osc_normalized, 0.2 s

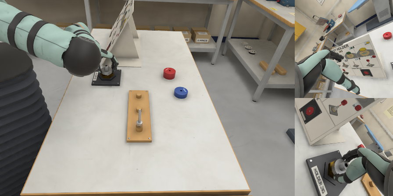R 412 -240 44, 0 1 -100, 96 -26 0, 41, tips 13 12 104, 20 66 105, 5 65 105. L 460 -82 333, 0 0 -100, -100 0 0, 81, tips 13 10 103, 18 -89 104, 3 -90 105. Base. Camera 20 -908 525, 54 55 -64, 74 -67 5

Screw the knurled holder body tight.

[0.002, 0.000, -0.002, 0.008, -0.007, -0.654, 0.32, -0.006, -0.079, 0.012, 0.006, 0.053, 0.006, 0.000, 0.047, 0.012, 0.000, 0.000, 0.000, 0.000, 0.000, 0.000, -1.00, 0.000, 0.000, 0.000, 0.000, 0.000, 0.000, 0.000, 0.000, 0.000, 0.000, 0.000, 0.000]
